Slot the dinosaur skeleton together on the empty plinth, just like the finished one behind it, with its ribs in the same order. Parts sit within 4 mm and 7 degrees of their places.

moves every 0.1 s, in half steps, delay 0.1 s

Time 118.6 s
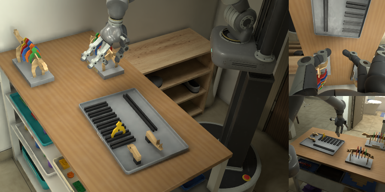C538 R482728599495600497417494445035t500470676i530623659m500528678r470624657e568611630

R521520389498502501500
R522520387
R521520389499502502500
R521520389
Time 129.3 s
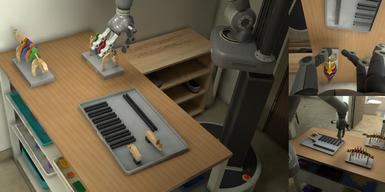C538 R491726618496600495417494445028t500473676i530618662m500525678r470624657e575604640

R543528399498502499500i500503497r500501499e506504456
R542528397
R543530399498500499500
R543530399498500499500
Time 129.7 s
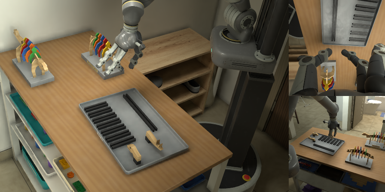C538 R500732596497600494416494446029t500473676i530616664m500525678r470623658e576605631

R542528397496502499500
R542526397496502499500i500506495
R543528399498502499500
R542528397498502499500
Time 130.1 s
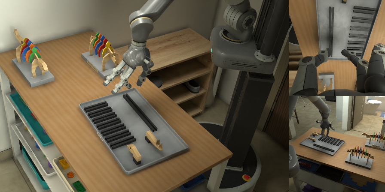C538 R509739573498600492415494447029t500473676i530617664m500525678r470623658e576608621

R544530397i500505496
R543528399498502499500i500505496
R543528401496502499500i500505496
R543528399i500504496
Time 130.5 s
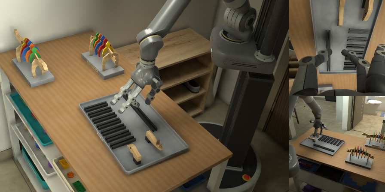C538 R519745550499600491414495449029t500473676i530621660m500525678r470623658e576613609

R540528404
R532536426498500501500
R520542450
R510534476498502499500
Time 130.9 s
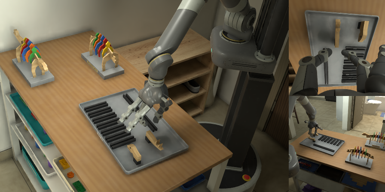C538 R527753532499600491414494449029t500473676i530624657m500525678r470623658e577620598

R503524491
R500514500498500501500
R500508500
hold
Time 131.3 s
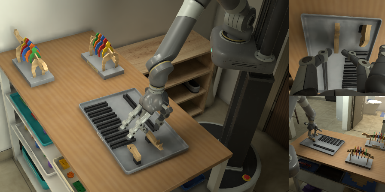C538 R528758529499599490414494449029t500473676i530624657m500525678r470623658e575624594

hold
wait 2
R501518502
R501538502
R501542502
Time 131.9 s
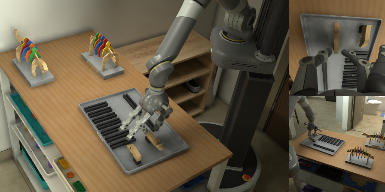C538 R528759529499599489414494449029t500473676i530624657m500525678r470623658e575625594

R500534500t500504500m500495500r500501499
R500520500t500505500
R501512502t500505500m500495500
Rt500505500m500495500
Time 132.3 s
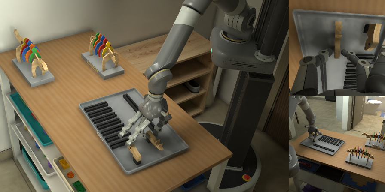C538 R528767529499599490414494449023t500475676i530624657m500522678r470623659e573629592

Rt500505500m500495500r500502498
Rt500505500m500494500
Rt500505500m500499500
Rt500502499m500495498
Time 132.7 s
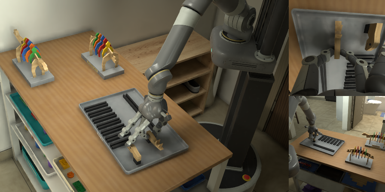C538 R528768529499599490414494449014t500480676i530624657m500518679r470622659e573629592

Rt500507497i500495504m500487494r500499500
Rt500512494i500493506m500478490r500496503
Rt500514494i500492506m500477490r500493506
Ri500492506r500494505
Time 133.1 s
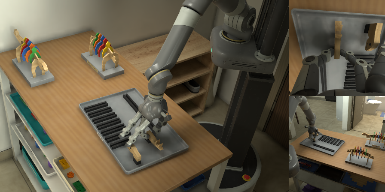C538 R528768529499599490414494449011t500482676i530621660m500516678r470618663e573629592

Ri500492506r500495503
R500496500i500492506r500495503
R501478502
R501456504i500492505r500501499
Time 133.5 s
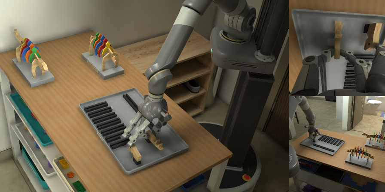C538 R527767529499599489414493450011t500482675i530617663m500516678r470607671e573629592

R496434514i500492505
R488422529i500492505
R478434557i500492505
R469458585499498498500i500492505
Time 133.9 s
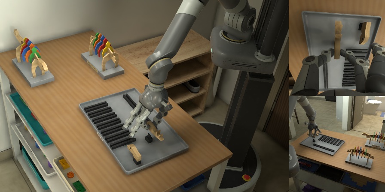C538 R526754532498599489414493450011t500482675i530607670m500516678r470603674e576621598

R462472601i500491504
R457478607499498498500
R458478609499498498500e493474559
R458480611499498498500
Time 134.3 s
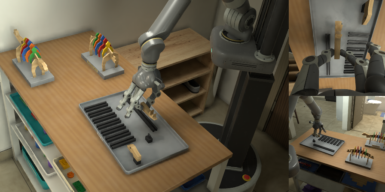C538 R518746553499599488415493448011t500482675i530596675m500516678r470603674e575613611

R458480611499498498500
R458480611499498498500
R456478611500498500500
R458478609500498500500
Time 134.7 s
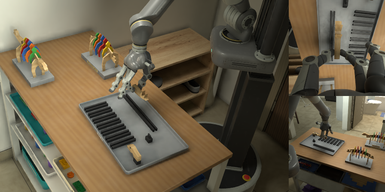C538 R509742578500599487415493447011t500482675i530595676m500516678r470603674e573608625

R460480608499498498500
R458480611499498498500
R456480610499498498500
R458480609499498498500
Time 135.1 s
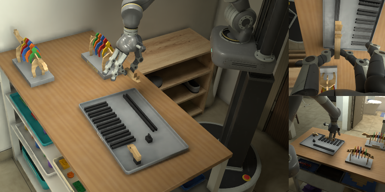C538 R500737602501599486416493446011t500482675i530595676m500516678r470603674e572606637

R460480610500498500500
R460480608500498500500
R462486601
R465500590499498498500
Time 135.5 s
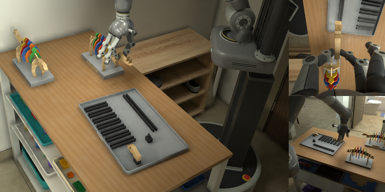C538 R491733626502599485417493444011t500482675i530595676m500516678r470603674e569607647

R473524569
R481544548
R490542524
R498530507
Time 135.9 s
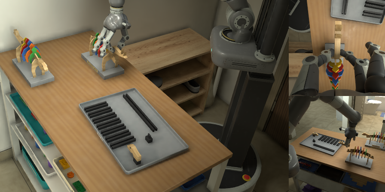C538 R485737642503599485418494443011t500482675i530595676m500516678r470603674e563612654

R502516499
R500508500
hold
hold
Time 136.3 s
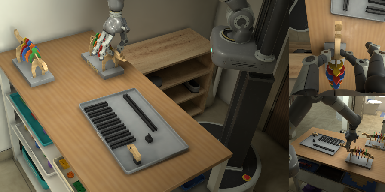C538 R484742643503599485418494443011t500482675i530595676m500516678r470602674e561614654

hold
R502502499
R500506500
R500508500
R500508500
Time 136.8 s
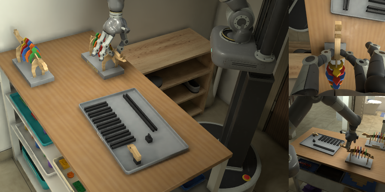C538 R484742643503599485418494443011t500482675i530595676m500516678r470602674e561614654

R500508500
R500506500
hold
hold
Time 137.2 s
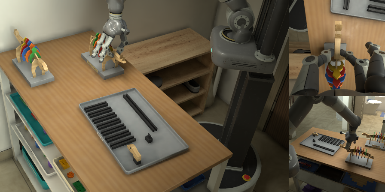C538 R484744643503599485418494443011t500482675i530595676m500516678r470602674e560615655

hold
R500502500
R500506500
R500510500
R500512500
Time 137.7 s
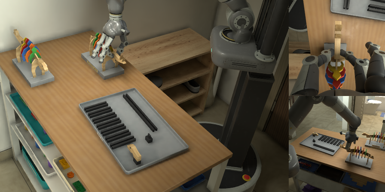C538 R484745643503599485418494443011t500482675i530595676m500516678r470602674e560615655

R500510500
R500506500
hold
hold
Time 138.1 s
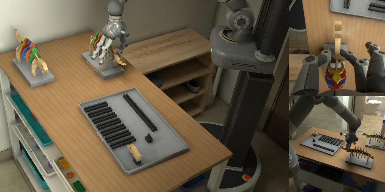C538 R484747643503599485418494443011t500482675i530595676m500516678r470602674e559616655

hold
R500500500499500498500t500507498m500489496r500503498
Rt500499500m500499500r500501500
Rt500498500m500501500
Rt500497500m500502500
Rt500497499m500503499
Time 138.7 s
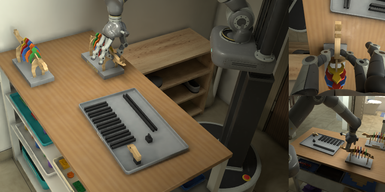C538 R484747643504599485418494443014t500480676i530595676m500517678r470602674e559617655

R500496500t500493500i500508496m500507500r500506496
R502478499t500494500i500516492r500513491
R501456498i500522488r500516489
R503434489501500502500i500519488m500502500r500515489
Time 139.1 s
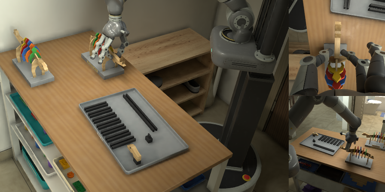C538 R484745643504599485418494443025t500475676i530602672m500523678r470608670e560616655

R506426473i500513490
R513440446502500501500r500506495
R515464420504502501500i500505496
R520492402504502501500i500505496r500503498
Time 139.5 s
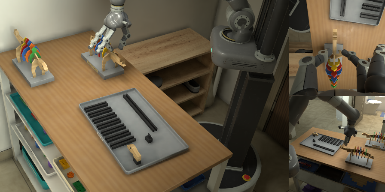C538 R486731637502599486418493443029t500473676i530619662m500525678r470622659e567609651

R524512392505502503500i500505496e510496445
R523518389e507500441
R524518386503500503500e504502444
R525520388506502505500e505506446
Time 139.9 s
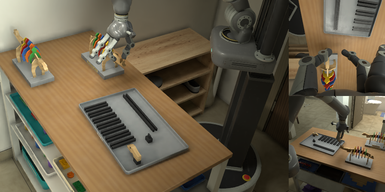C538 R490732614500599489417494445029t500473676i530624658m500525678r470624657e570608640

R525518388506502505500e504510444
R524518386504500505500e503512443
R523518389503500503500e502516439
R523518389503502503500e504520436
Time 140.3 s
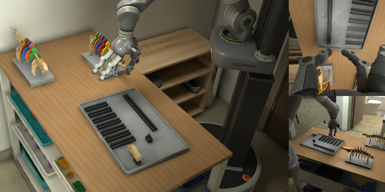C538 R496736589497600493417494445029t500473676i530625657m500525678r470624657e571610627

R524518386504502505500e504522436
R524518386504502505500e505526434
R525518388506500505500
R523518391505500503500
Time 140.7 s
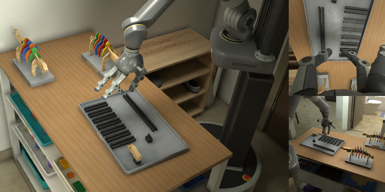C538 R501740564494600496416493447029t500473676i530625657m500525678r470624657e571615613

R525518388503502503500
R523518389504502505500
R525518388504502505500
R525518388504500505500
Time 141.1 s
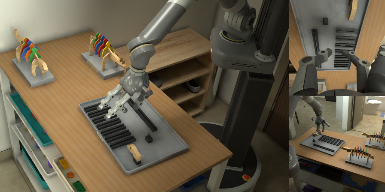C538 R506744539492600501415494447029t500473676i530625657m500525678r470624657e573624597

R525518388503500503500
R523518391503502503500
R521522397504502505500
R517532418
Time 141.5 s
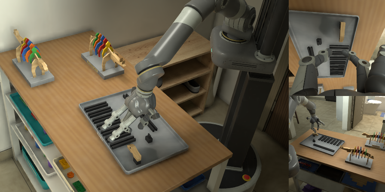C538 R511748514490599504415494448029t500473676i530625657m500525678r470624657e575639581

R512540444
R504534472
R501524489
R499514498
